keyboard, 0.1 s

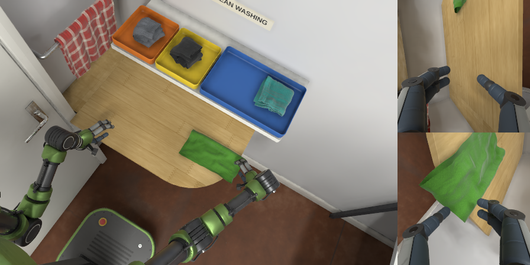R 332 1239 313, -32 69 65, -31 -72 62, 49, tips 0 -34 146, 12 33 147, -12 33 147. L -263 1152 443, 65 50 58, -38 87 -33, 49, tips 0 34 145, 12 -33 146, -12 -33 146. Base. Camera 1284, 11 93 36, 99 -11 0

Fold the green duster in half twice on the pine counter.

R> d1 f5 s2 i1 j1
